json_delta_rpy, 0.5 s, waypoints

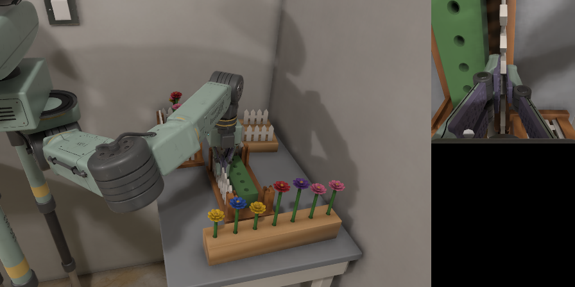R 631 -19 99, 0 0 -100, -100 -1 0, 5. Camera 432 -716 662, 21 81 -55, 97 -23 3

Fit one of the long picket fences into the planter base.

{"arm": {"position": {"x": -0.2, "y": 0.5, "z": 0.0}, "rotation": {"roll": 0.0, "pitch": -0.1, "yaw": 0.0}, "grip": 0.16}}
